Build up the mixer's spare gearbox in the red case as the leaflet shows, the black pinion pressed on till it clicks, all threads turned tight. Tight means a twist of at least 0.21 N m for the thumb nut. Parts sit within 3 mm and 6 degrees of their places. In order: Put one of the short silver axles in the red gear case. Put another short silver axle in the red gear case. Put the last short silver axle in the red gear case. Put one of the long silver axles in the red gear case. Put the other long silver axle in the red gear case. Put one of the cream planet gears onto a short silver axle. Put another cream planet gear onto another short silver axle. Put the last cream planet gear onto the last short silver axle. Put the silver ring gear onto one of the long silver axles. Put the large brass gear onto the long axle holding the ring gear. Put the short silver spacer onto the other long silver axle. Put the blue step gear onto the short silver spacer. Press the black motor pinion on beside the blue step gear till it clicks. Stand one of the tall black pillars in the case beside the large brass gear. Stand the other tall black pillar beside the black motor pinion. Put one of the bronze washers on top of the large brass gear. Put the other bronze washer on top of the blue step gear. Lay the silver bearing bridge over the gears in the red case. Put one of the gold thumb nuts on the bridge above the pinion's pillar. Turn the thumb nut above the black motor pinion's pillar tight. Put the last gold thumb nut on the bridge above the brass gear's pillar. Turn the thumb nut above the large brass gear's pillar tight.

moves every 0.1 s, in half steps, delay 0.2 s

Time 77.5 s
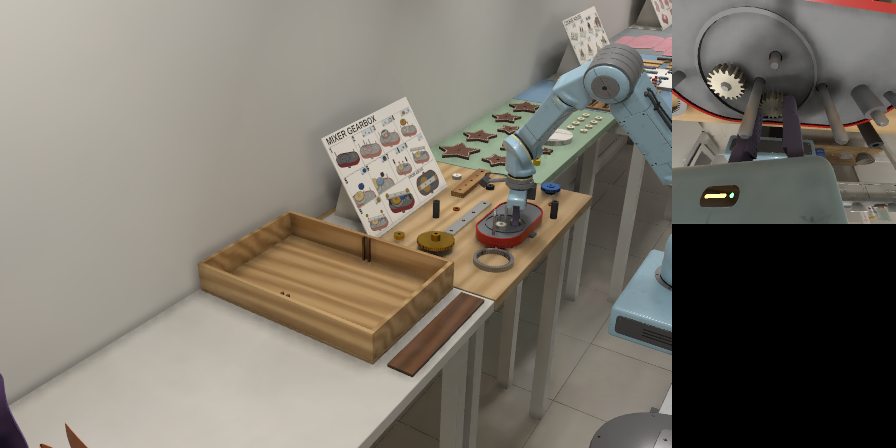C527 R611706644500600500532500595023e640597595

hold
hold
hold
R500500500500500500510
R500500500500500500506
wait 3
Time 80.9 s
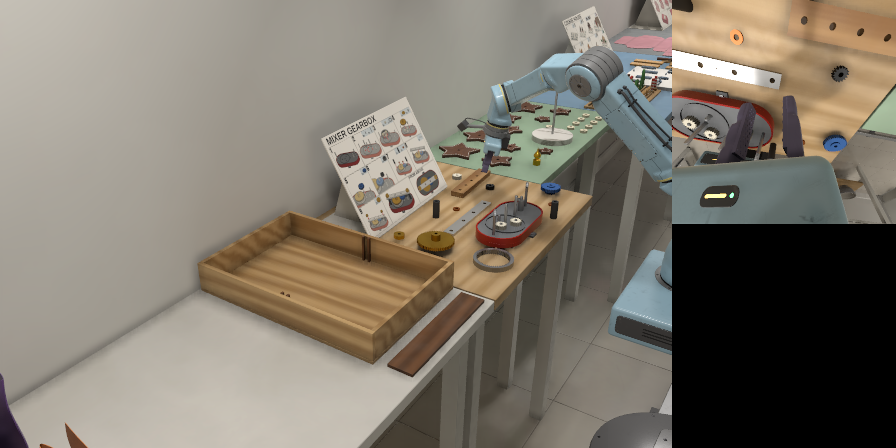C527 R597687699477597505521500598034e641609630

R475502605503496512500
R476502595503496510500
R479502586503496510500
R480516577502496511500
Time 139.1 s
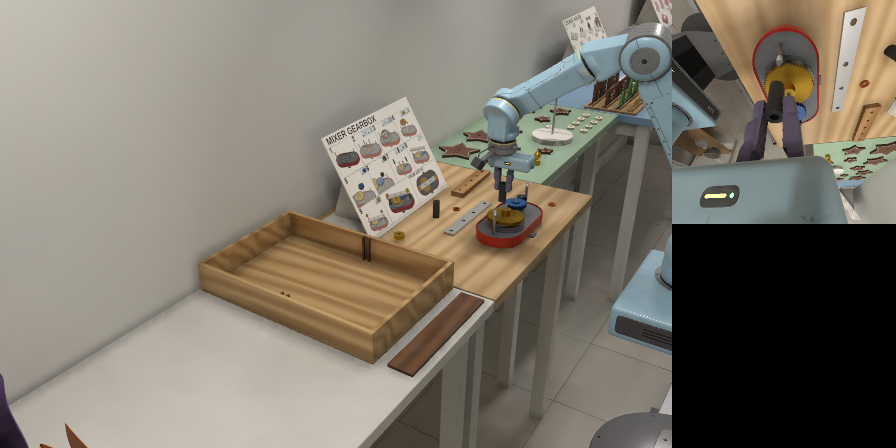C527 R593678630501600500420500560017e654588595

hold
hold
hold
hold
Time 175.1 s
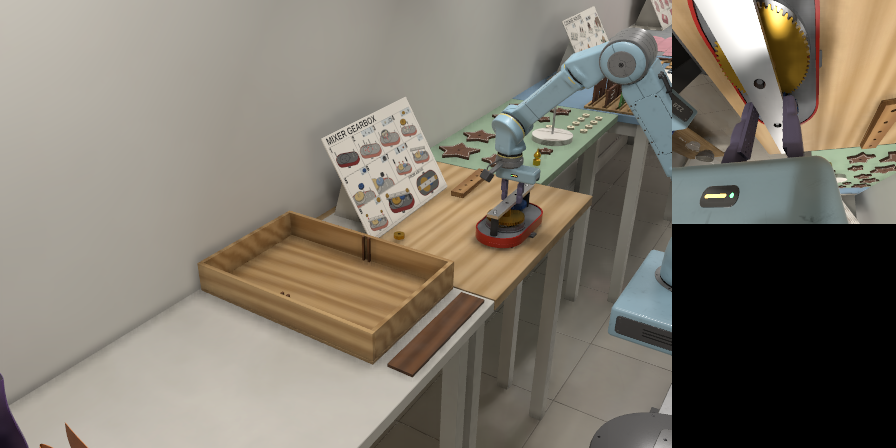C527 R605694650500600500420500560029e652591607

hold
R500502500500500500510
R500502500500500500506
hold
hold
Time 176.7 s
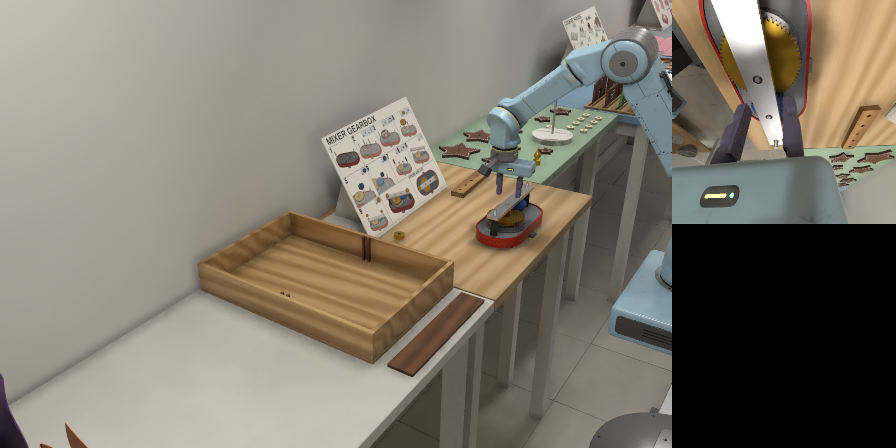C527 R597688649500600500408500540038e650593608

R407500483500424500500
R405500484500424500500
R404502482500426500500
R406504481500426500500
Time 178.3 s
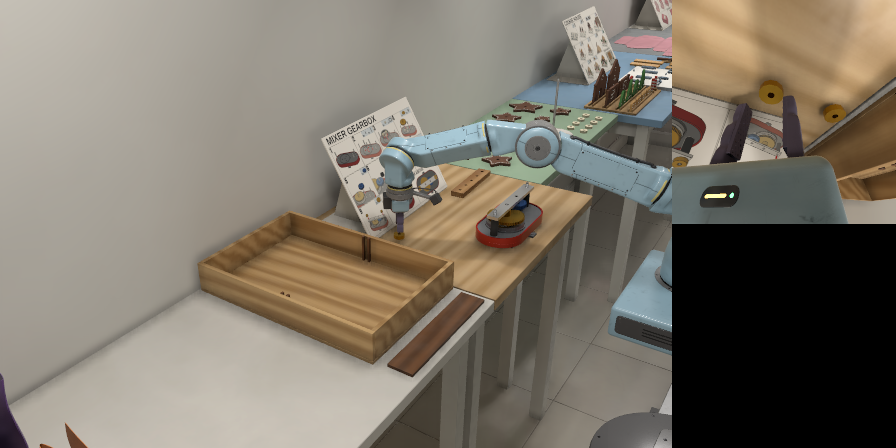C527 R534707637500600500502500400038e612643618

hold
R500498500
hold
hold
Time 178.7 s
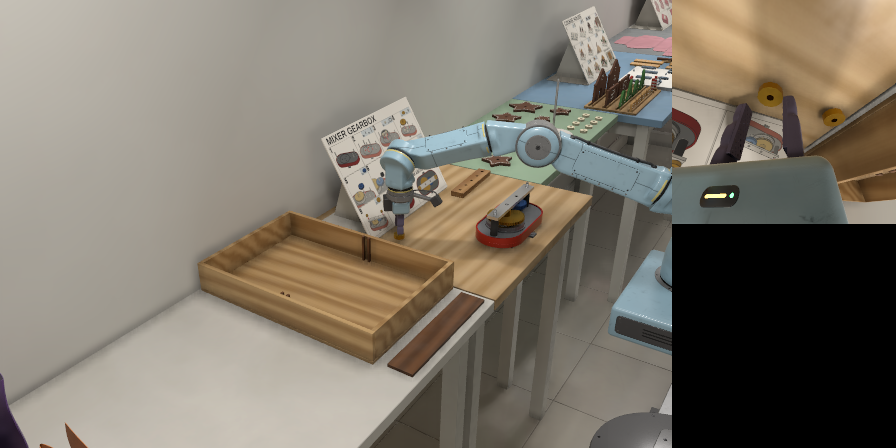C527 R534708637500600500503500400038e612642618

hold
R500512500
R500526500499498498500
R498528501
R499522503
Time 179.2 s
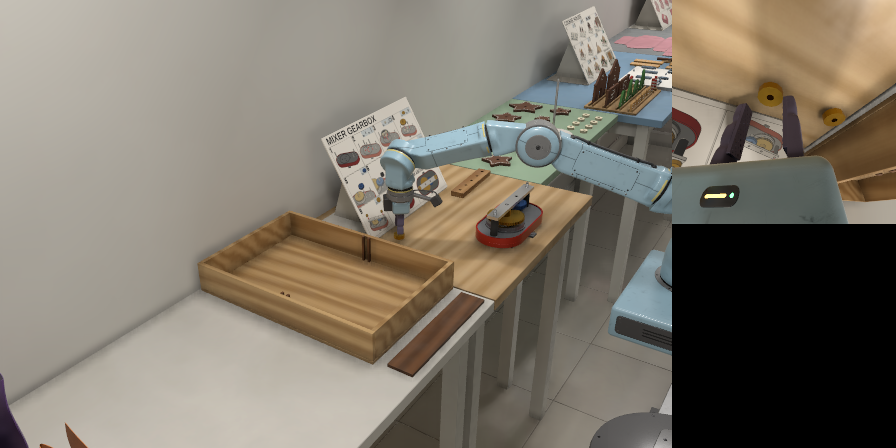C527 R534710637500600500503500400038e612644618

hold
R500504500
hold
R500500500500500500479
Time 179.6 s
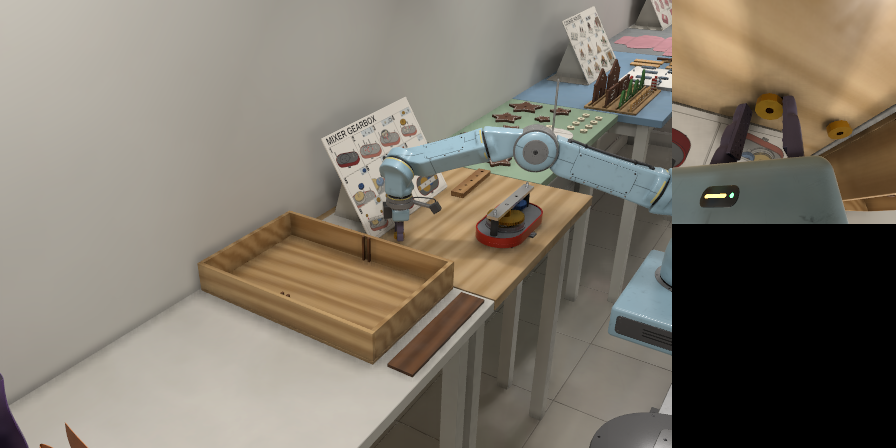C527 R534713637500600500504500400038e611645618

hold
hold
hold
hold
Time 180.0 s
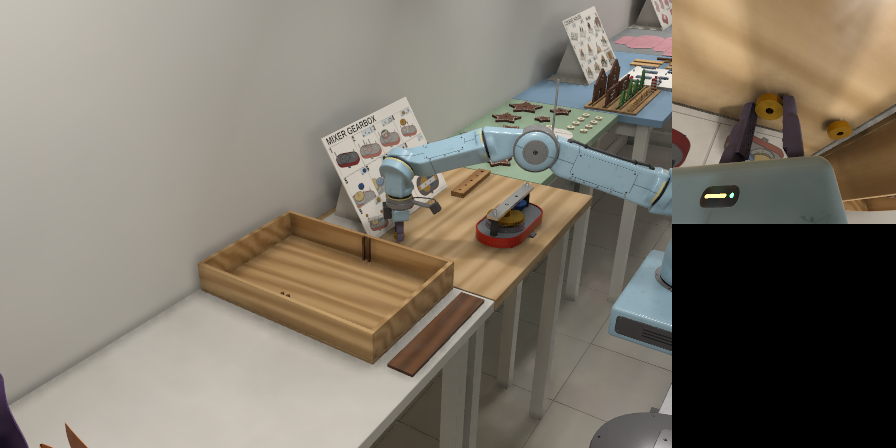C527 R534713637500600500504500400029e611646618

hold
hold
hold
R502482499500490500500
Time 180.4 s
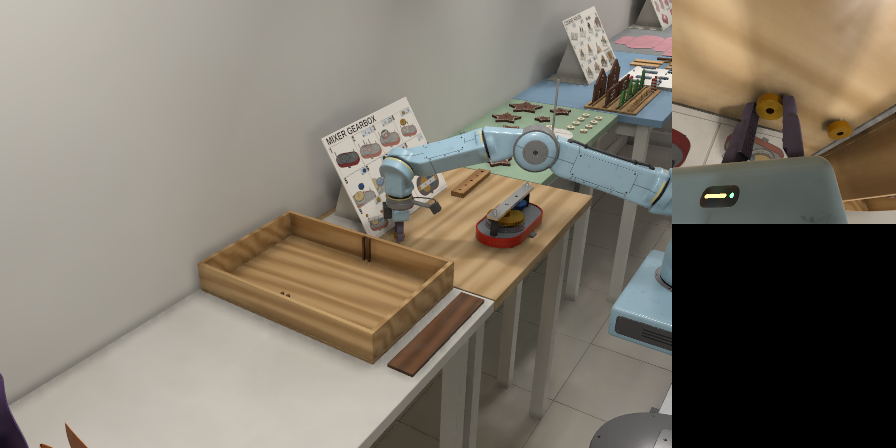C527 R534713637500600500504500400029e611646618

R504458500500480500500
R515432505500466500500
R527418510500454500500
R547412517500446500500
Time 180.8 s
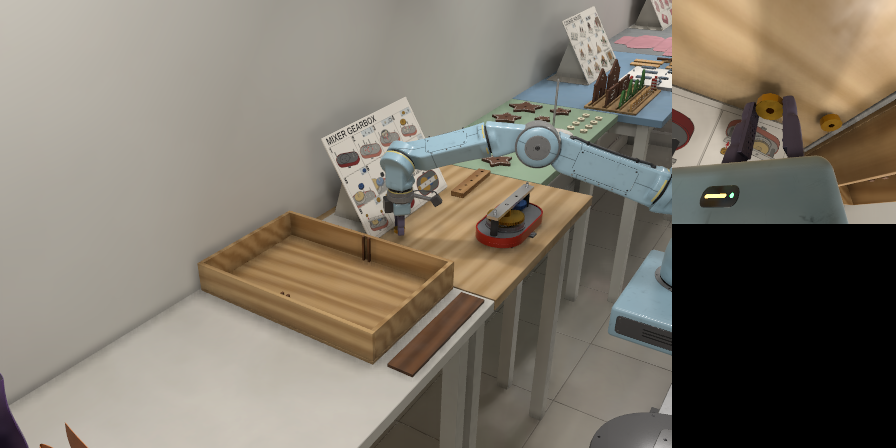C527 R535705637500600500519500402029e613640618

R567420524500444500500
R583432528500444500500
R593448532500444500500
R598464533499442498500
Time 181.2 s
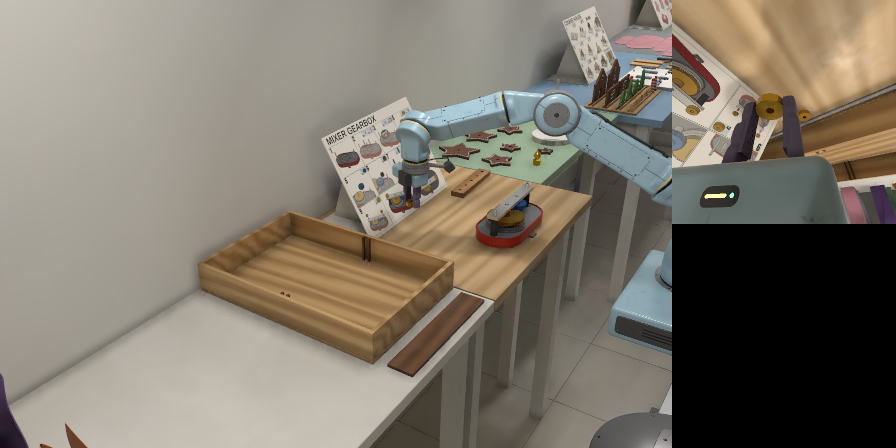C527 R549688642500600500557501418029e627620623

R602476536499442498500e587432535
R603486535500444500500
R604492536500444500500
R603494535497444499500
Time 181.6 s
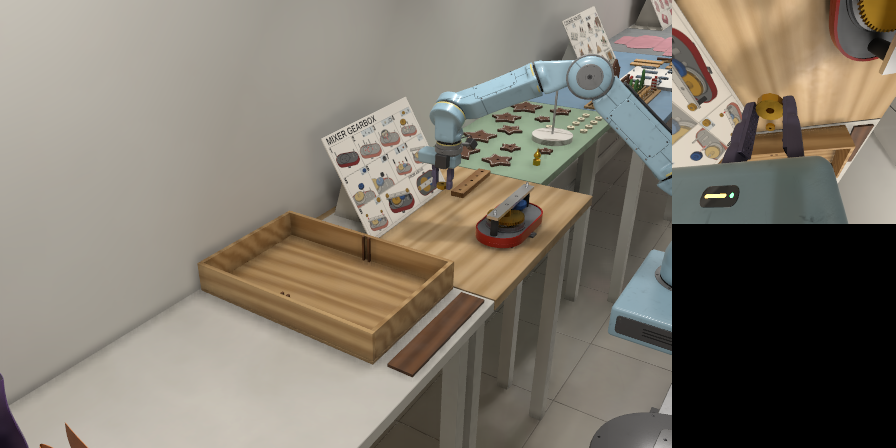C527 R571682650500600501587501451029e646604630

R603498537497444499500
R603500537500444500500
R603500535500444500500
R606498535499442498500
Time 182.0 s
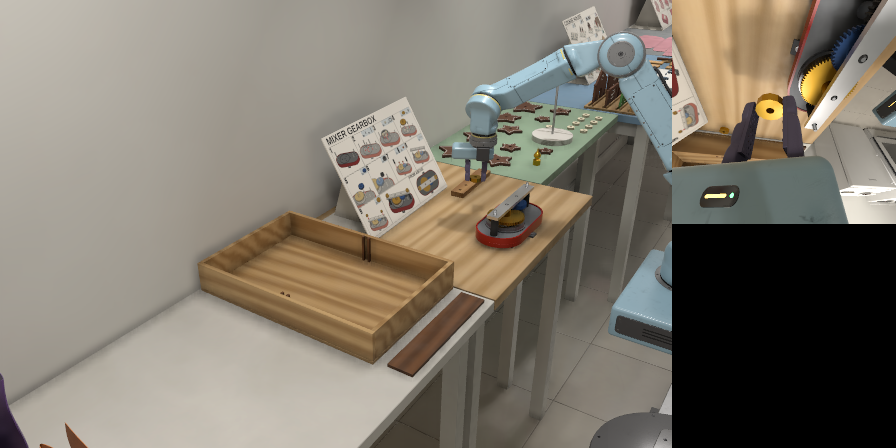C527 R594682658499600500600501492029e664595633

R604498536499444498500
R596502534499448498500
R584504530500454500500
R559510521500466500500
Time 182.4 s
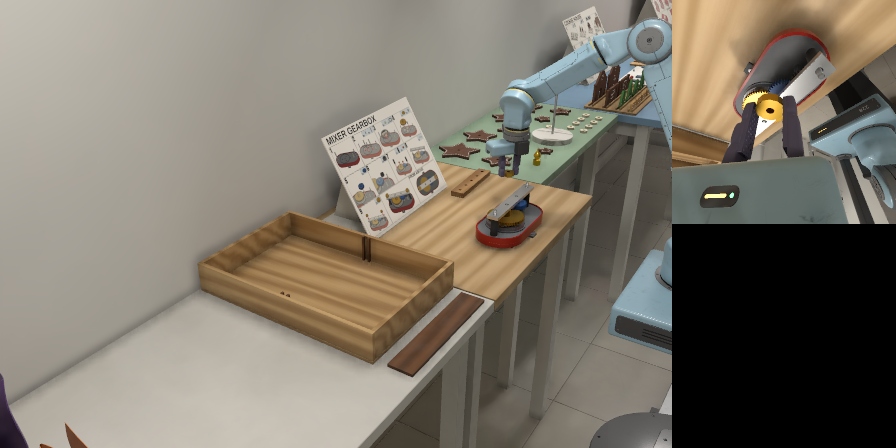C527 R617682666500600500594500534029e680590634

R534514510500478500500
R512512505499490498500
hold
hold
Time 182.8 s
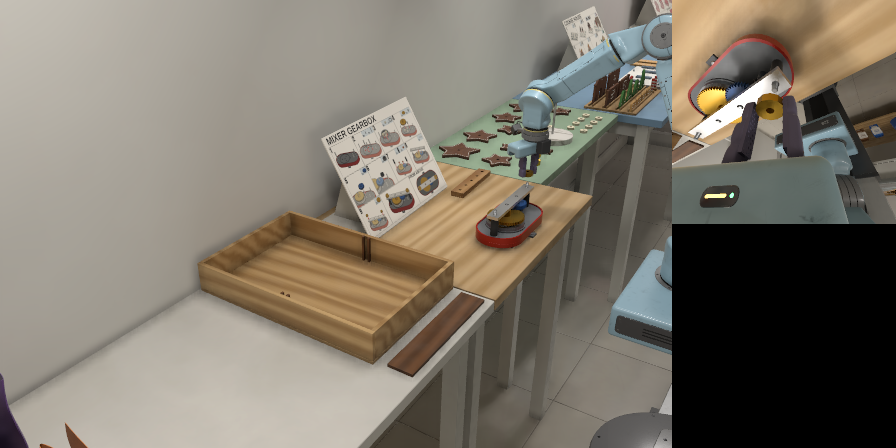C527 R626684669500600500586500551029e686589635

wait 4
R500502500
R500506500
R501508502
R501510502
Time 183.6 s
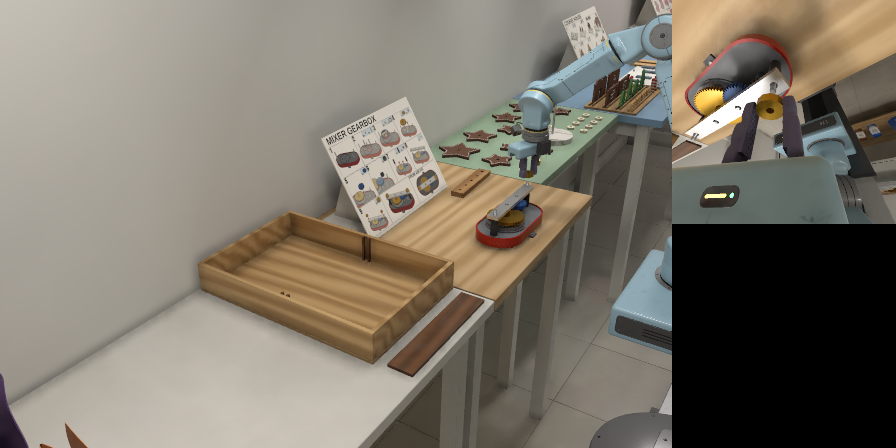C527 R626684669500600500586500551029e685589635

R500510500
R500508500
R500508500
R500510500499498503500
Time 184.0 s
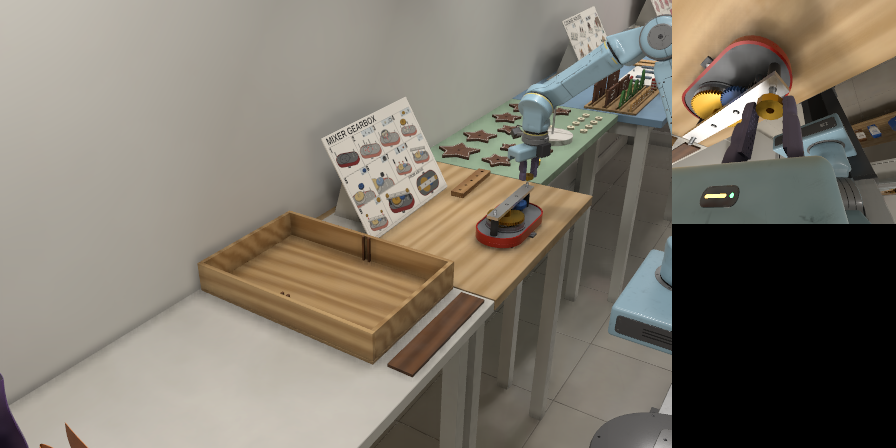C527 R626687669500600500586500551029e685590637

R500510500
R502510499500500500500
R500510500
R500510500
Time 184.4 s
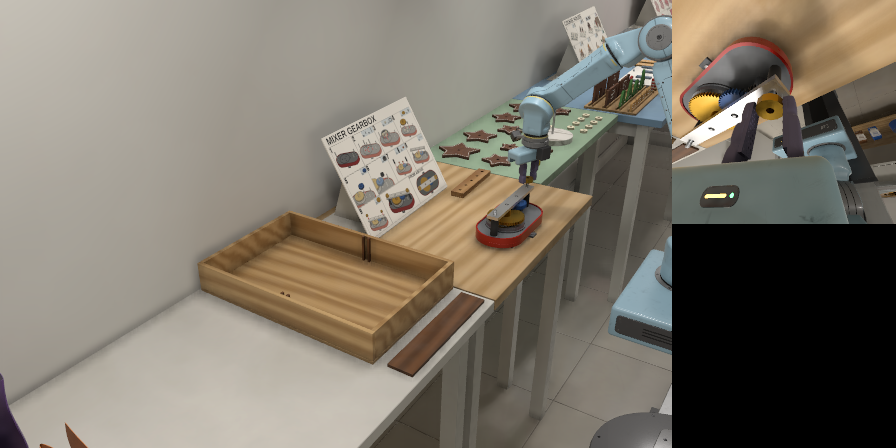C527 R626689669499600500586501552029e685590638

R500506500
R500502500
hold
hold
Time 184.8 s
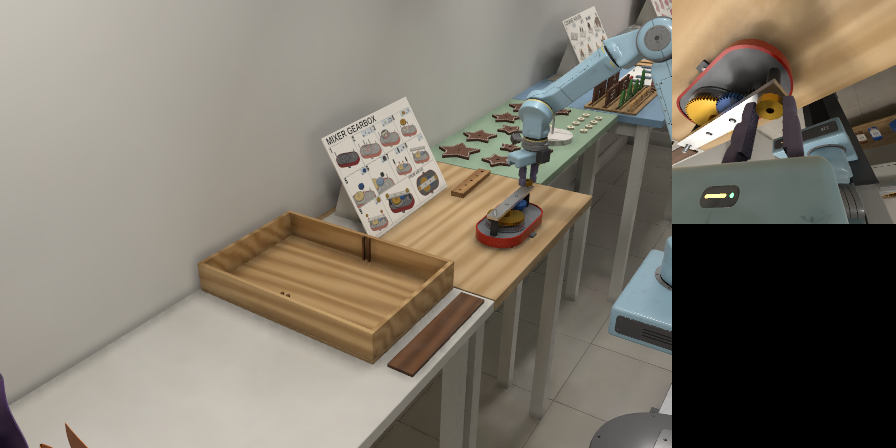C527 R626690669499600500586501552029e684591638

R501502497500526500500
R502500492500556500500
R501500490499582498500
R502502487500598500500
R499502487502604499500
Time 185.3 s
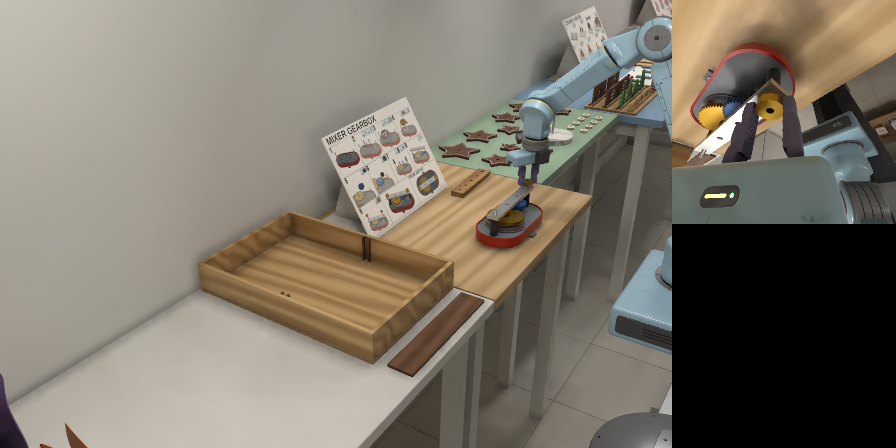C527 R626690668499600500597501525029e682590635

R496500486500608500500
R493500488500608500500
R491500489500608500500
R488500491500606500500
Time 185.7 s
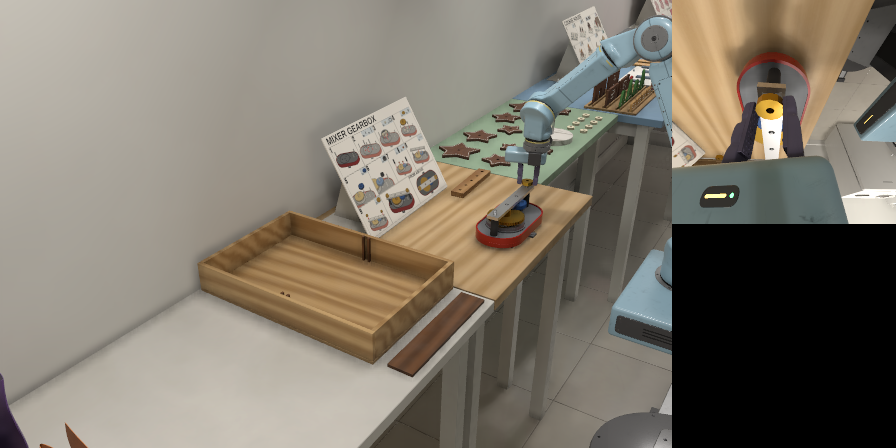C527 R626690666499600500585500447029e678588629

R487500494500606500500
R486500496500610500500
R486500499500608500500
R487500501500610500500
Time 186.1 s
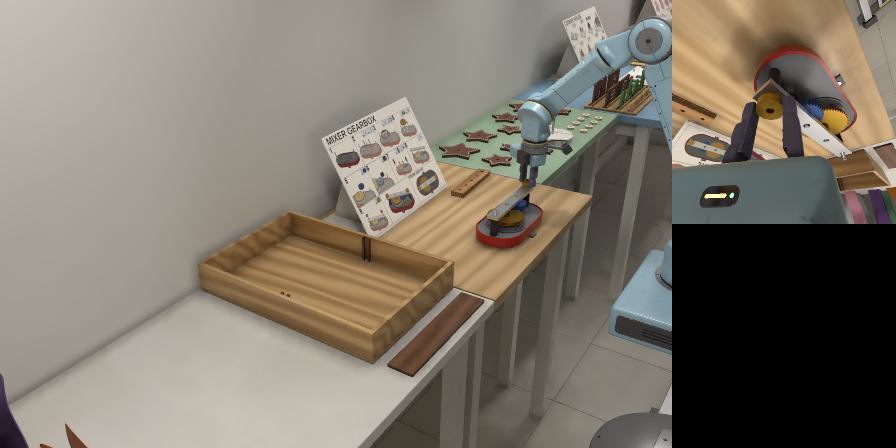C527 R623690664499600500520500402029e673587625

R486500504500610500500
R488500507500612500500
R489500509500612500500
R493500511500614500500
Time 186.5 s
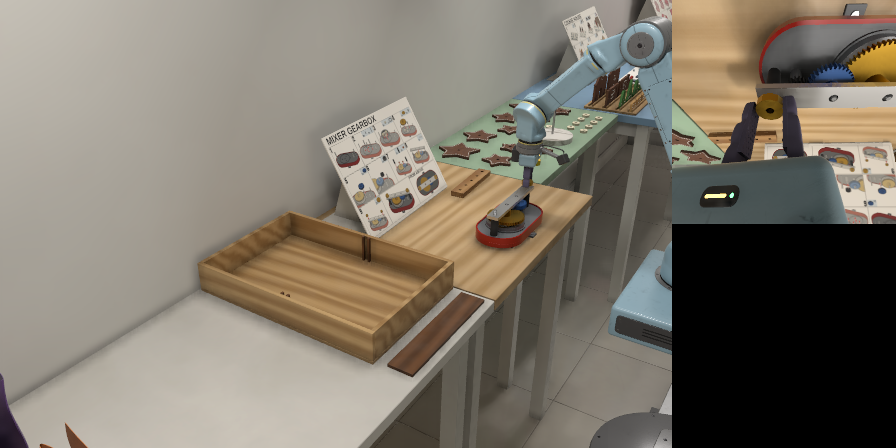C527 R620690665500600500439500420029e667588621

R494500513500614500500
R498500513500614500500
R501500513500612500500
R503500512500612500500
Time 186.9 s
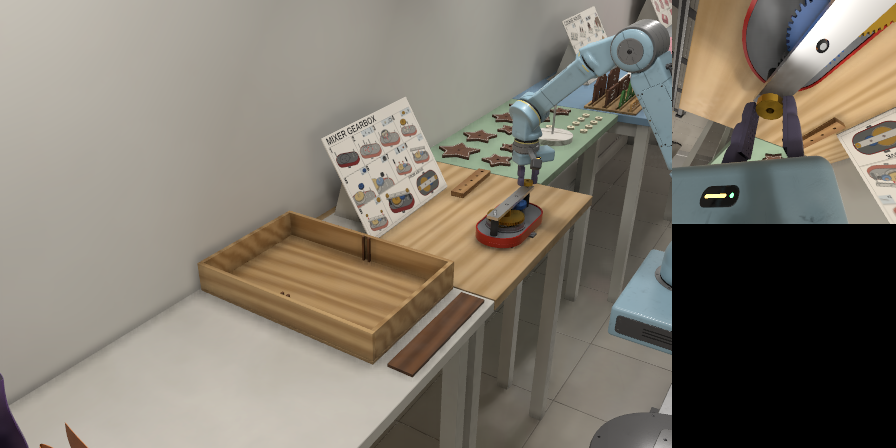C527 R619691667500600500400500495029e661589618

R506500510500612500500
R508500509500614500500
R511500507500612500500
R512500505500614500500
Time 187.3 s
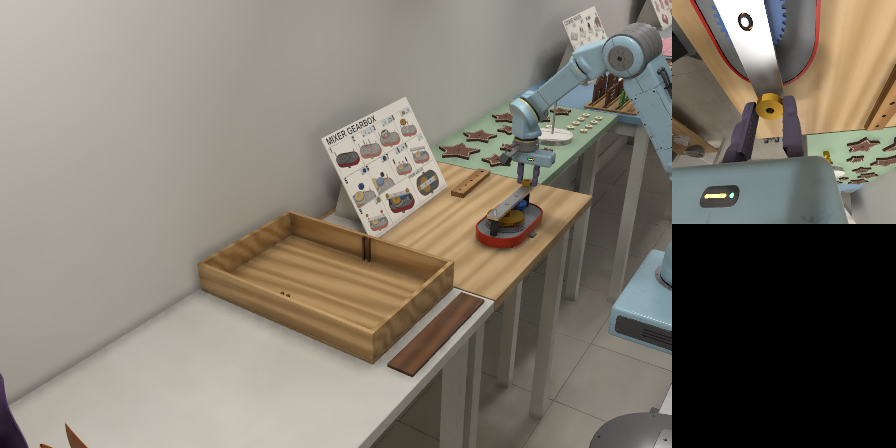C527 R620691670500600500432500573029e656591615

R513500502500614500500
R512500497500612500500
R513500495500614500500
R512500493500614500500
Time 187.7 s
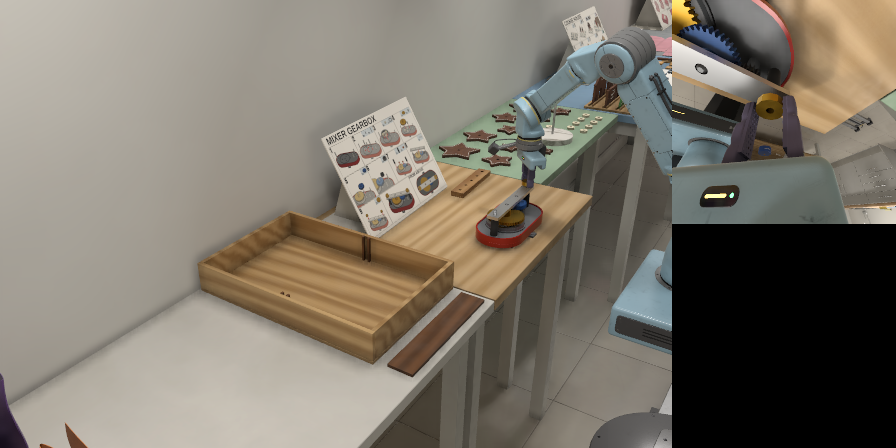C527 R623691671500600500511500599029e650593610

R510500490500614500500
R507500489500602500500e474514471
R504500491500580500500e478512478
R500500493500552500500e484510484
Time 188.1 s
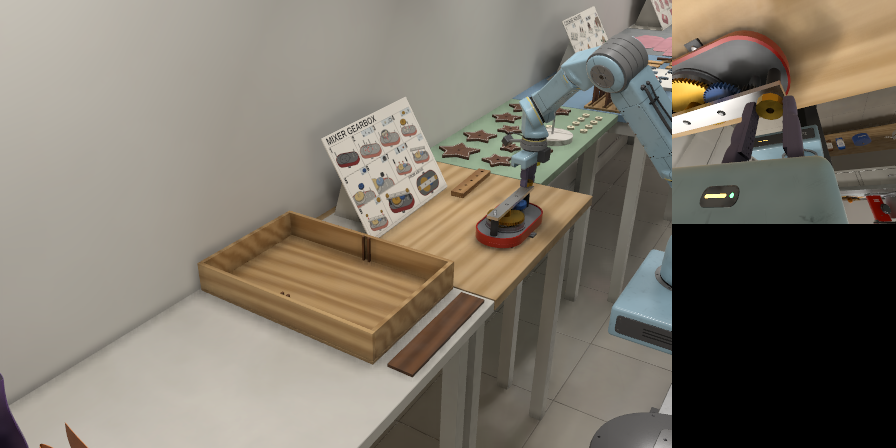C527 R626691670500600500582500557028e644596603

R500500496500524500500
hold
hold
R497500499500498500511
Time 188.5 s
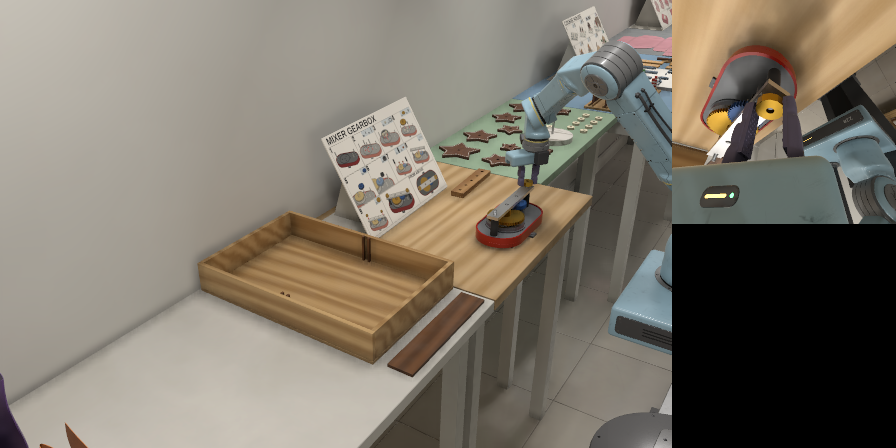C527 R626691668500600500596500527028e642597601

hold
hold
R497500499
hold
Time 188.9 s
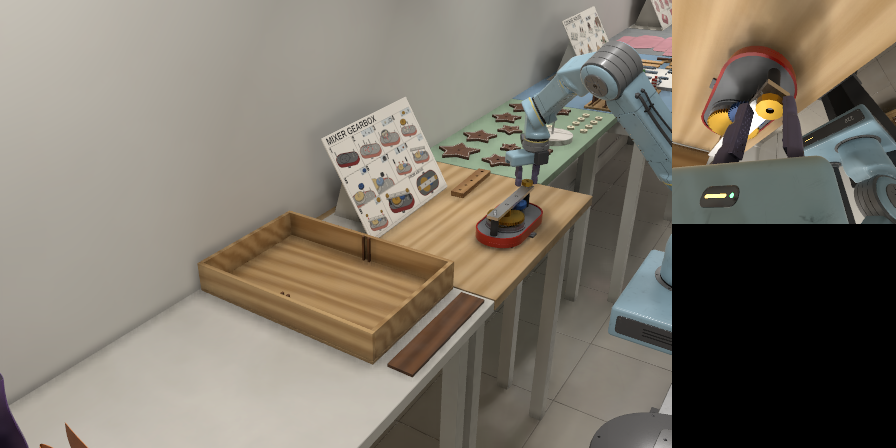C527 R626691668500600500596500527040e642597600

R501500502498494501500
R502500503498486501500
R501500506500468500500
R498500508500446500500
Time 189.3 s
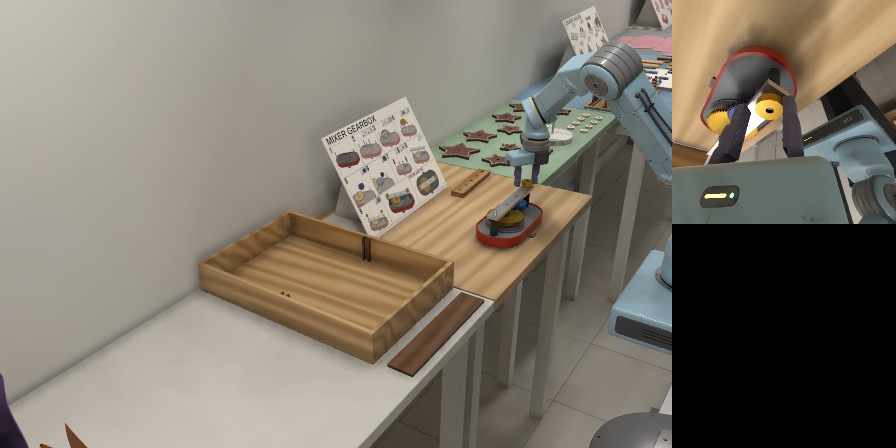C527 R626691669500600500595500531040e642596601

R494500510500420500500
R491500512500402500500
R488500511500392500500
R486500508500392500500
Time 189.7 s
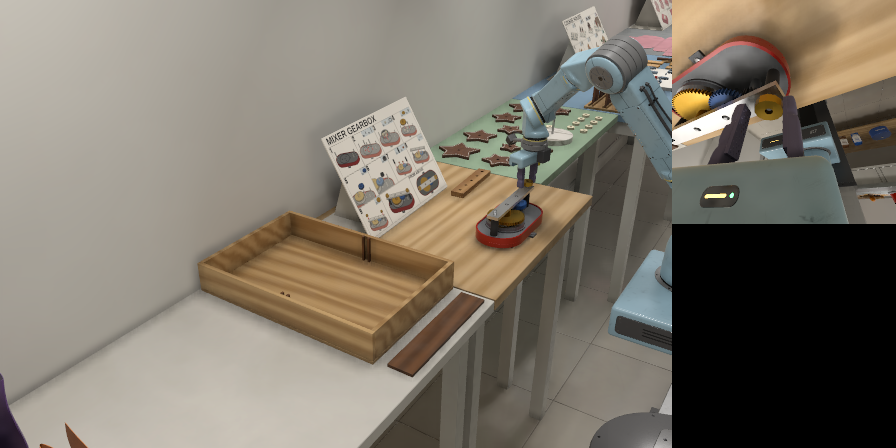C527 R625691671500600500563500577040e647594607

R484500505500392500500
R482498501500392500500
R485500497500392500500
R485500495500394500500
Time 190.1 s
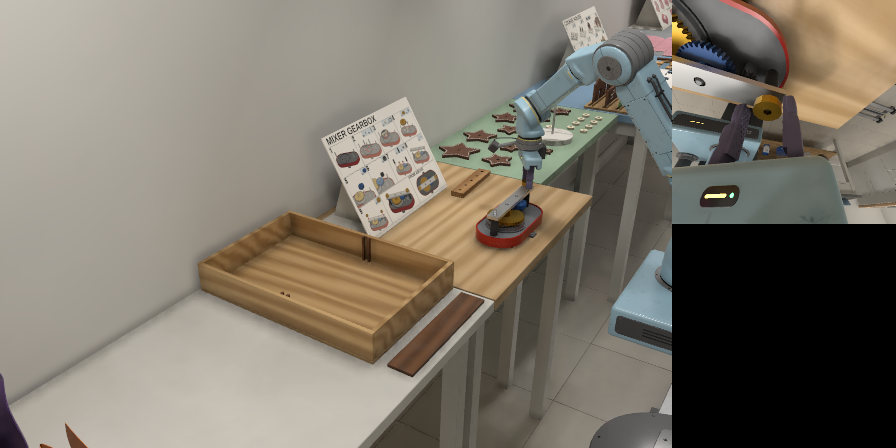C527 R622691672500600500485500599040e653592613

R486500492499392498500
R489500488499392498500
R492500486498394501500
R494500485498392501500
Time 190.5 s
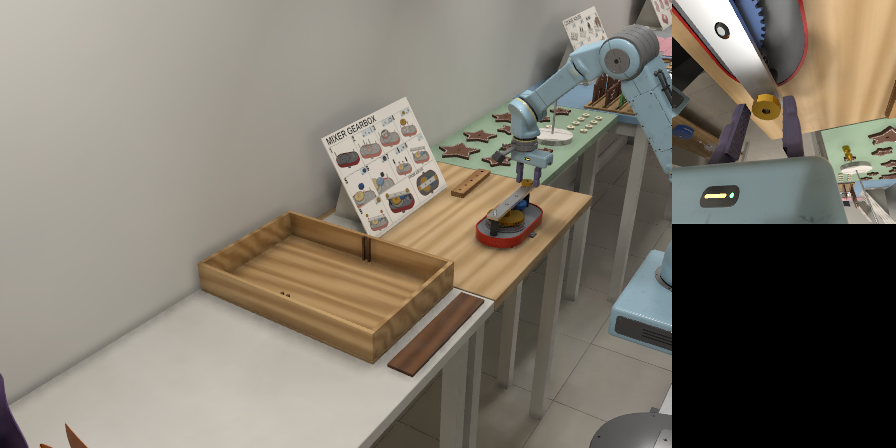C527 R619691670501600501417500556040e657591617

R497500483500392500500
R499500482500392500500
R504500484500392500500
R508500486500392500500
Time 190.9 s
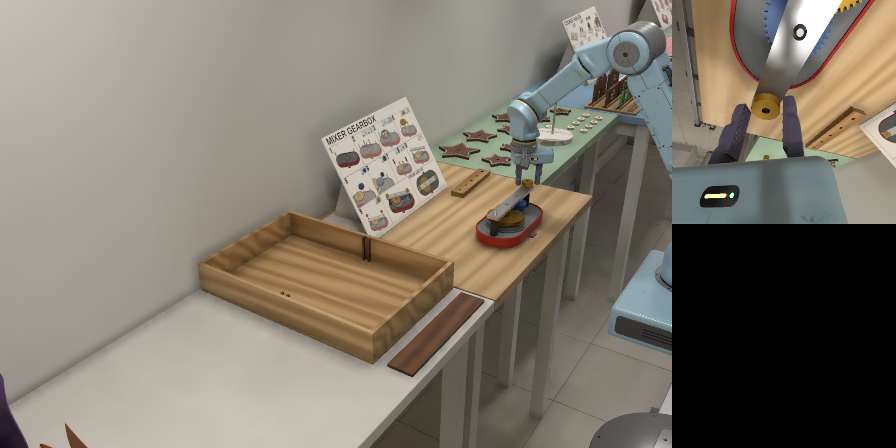C527 R618691667500600500402500478040e662589619

R511500487500394500500
R512500489500392500500
R514500492500392500500
R516500495500392500500
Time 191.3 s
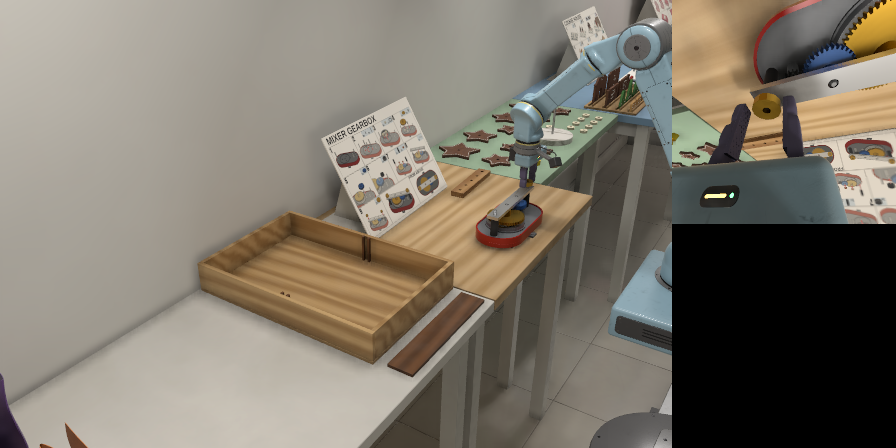C527 R620691664500600500450500413040e668588622

R518500499500390500500
R517500502499390498500
R515500505499392498500
R514500508498394501500
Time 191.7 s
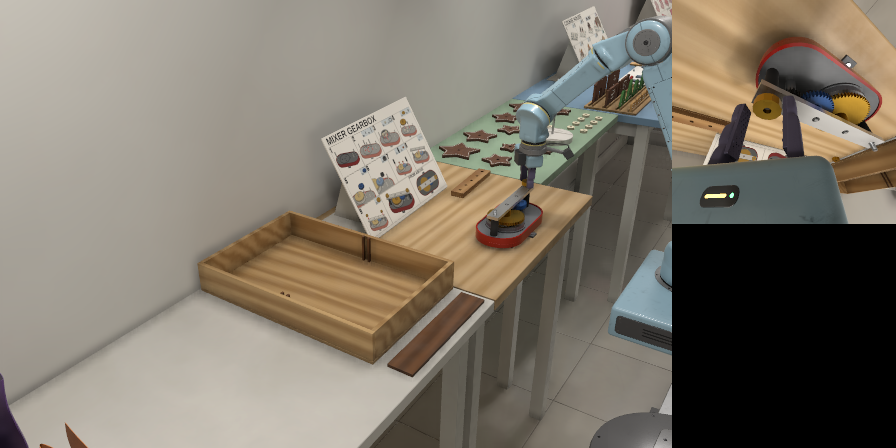C527 R624691663500600500531500405040e674587625

R513500511498396501500
R510500513500396500500
R505500516500394500500
R505500516498396501500
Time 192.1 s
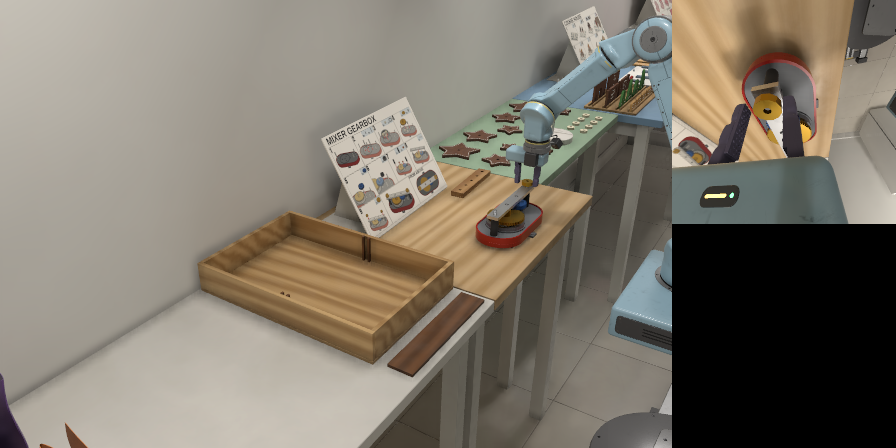C527 R626691666500600500590500457040e679588630

R501500513498412501500
R496500509500432500500
R496502505500462500500
R499502503500488500500
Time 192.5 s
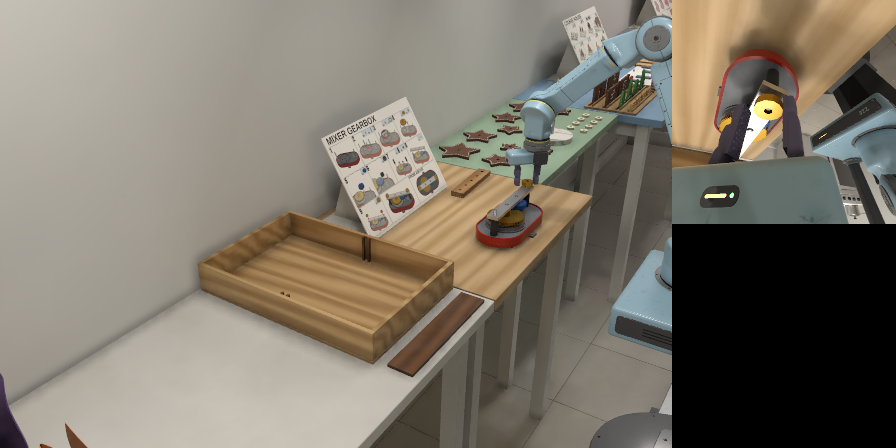C527 R626691668500600500597500522040e683590636

hold
hold
R497498499
R496498498500500500480
hold
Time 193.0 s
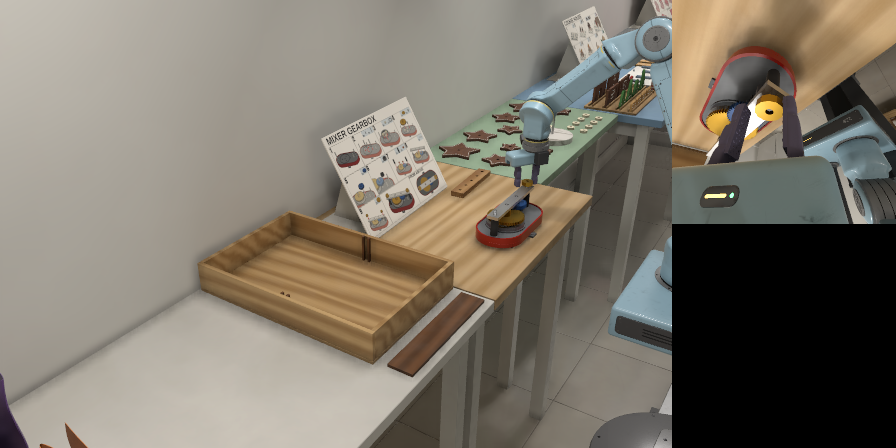C527 R626691669500600500596500528040e683590636

hold
hold
hold
hold
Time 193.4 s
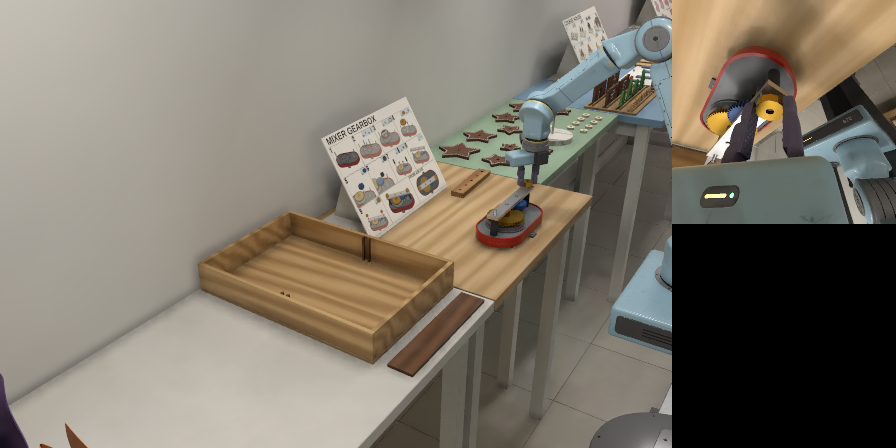C527 R626691669500600500596500528029e683590636

R499498498500504500500
R500498496500526500500
R499498491500552500500
R498498489500578500500
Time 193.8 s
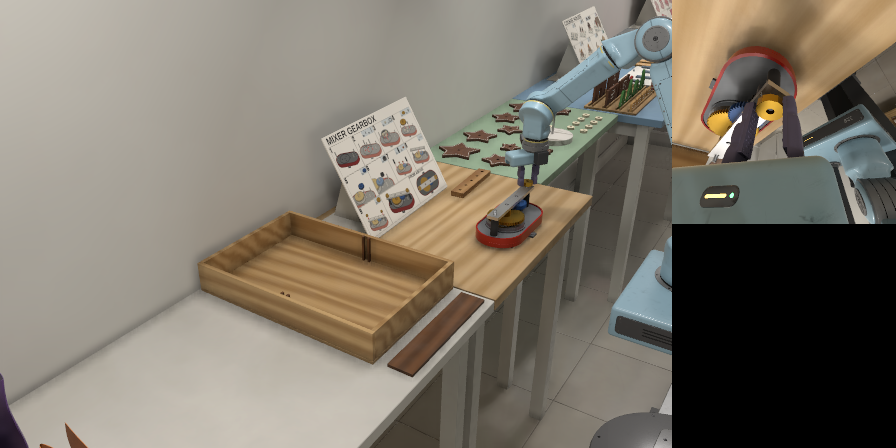C527 R626691668500600500598500519029e682590635

R496498486500600500500
R495498487500608500500
R492498486500608500500
R489498488500608500500
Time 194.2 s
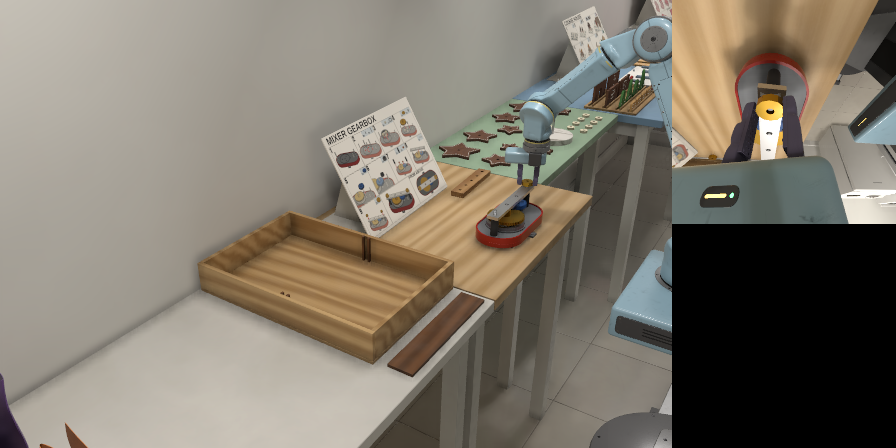C527 R626691666500600500588500452029e679588630

R488498491500610500500
R485498495502608499500
R485498497502610499500
R484498500500610500500
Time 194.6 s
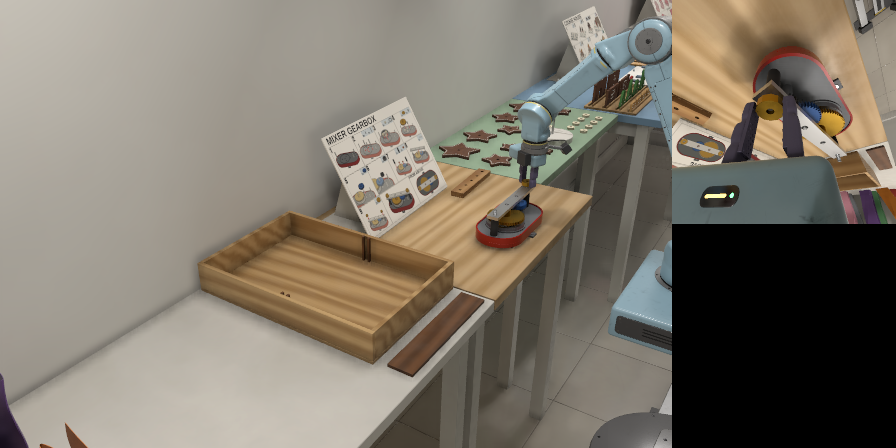C527 R624691664500600500524500403029e673588626

R485498502500608500500
R485498506502608499500
R486498508502610499500
R490498510502610499500
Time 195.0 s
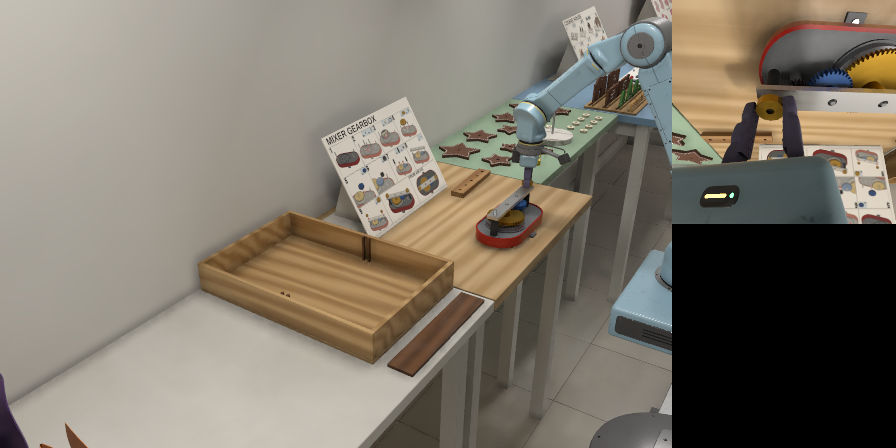C527 R621691664500600500444500417029e668588622

R491498512502610499500
R495498515502608499500
R497498515502608499500
R499498514502610499500
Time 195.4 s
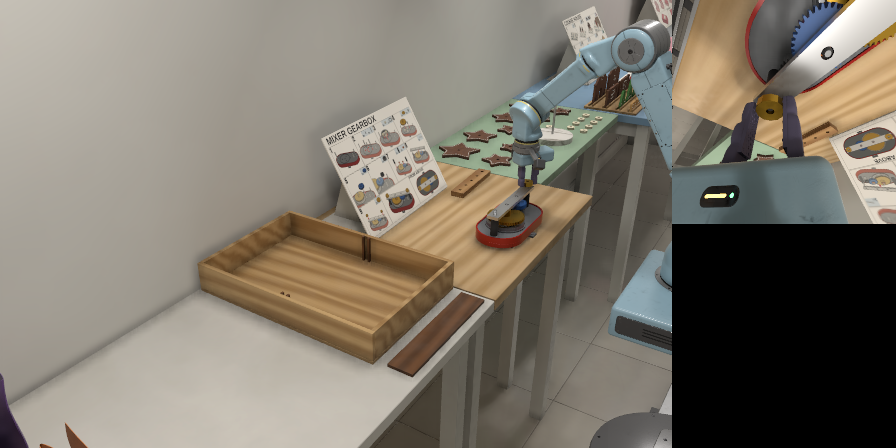C527 R619691667500600500401500485029e662589619

R504498514502610499500
R505498513502610499500
R509498511500610500500
R509498508500608500500
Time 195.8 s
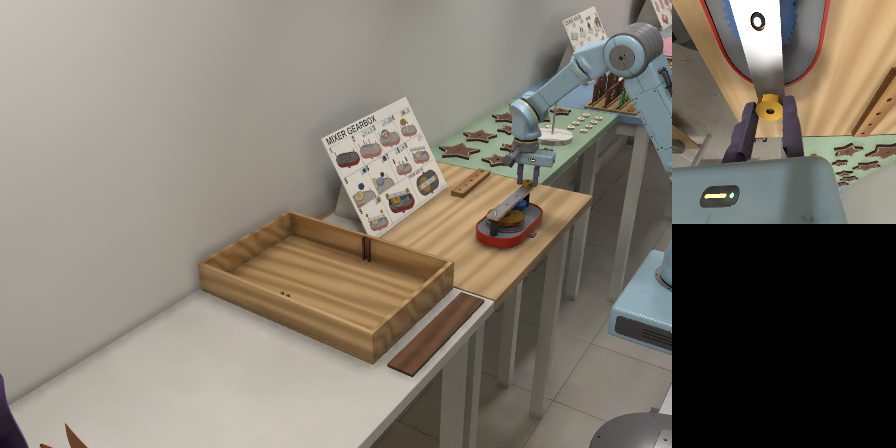C527 R620691670500600500423500564029e657591616

R513498506499610498500
R514498504500610500500e481504483
R514498501500610500500e482504481
R512498497499608498500
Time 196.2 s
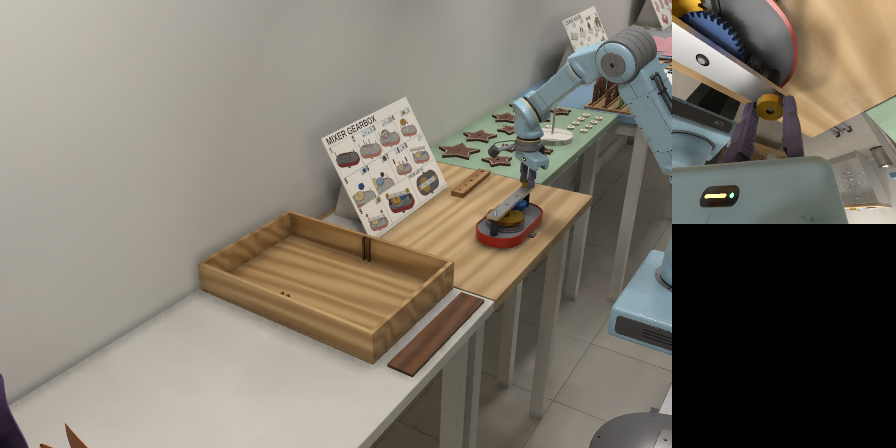C527 R622691671500600500495500600029e652592612

R513498495499608498500
R511498491500608500500
R508498491500606500500
R506498490500586500500
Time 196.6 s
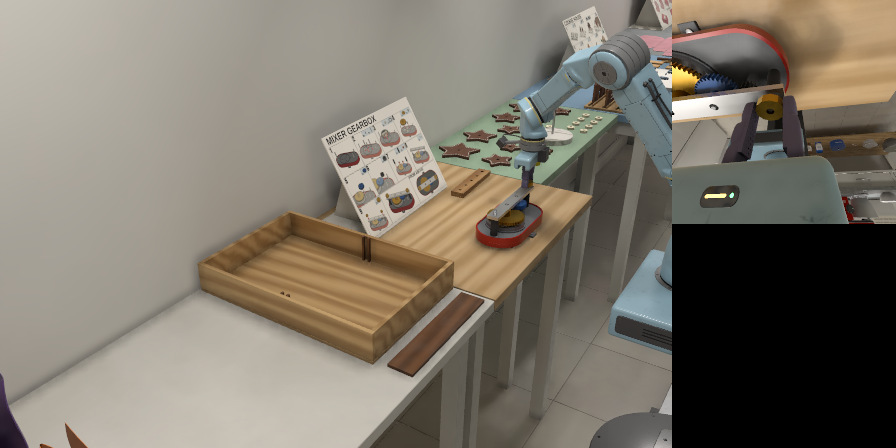C527 R625691670500600500571500571029e646594606

R502498492500566500500
R500498496500536500500
hold
hold
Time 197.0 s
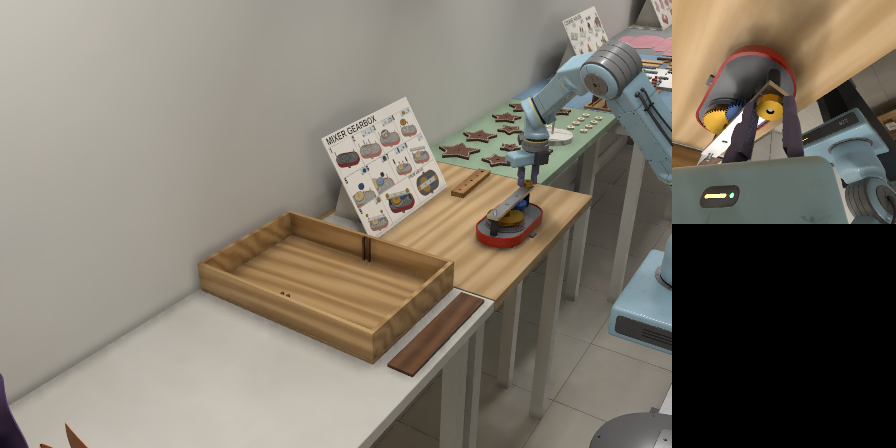C527 R626691669500600500596500528029e641597601

R497498499500498500511
hold
hold
hold
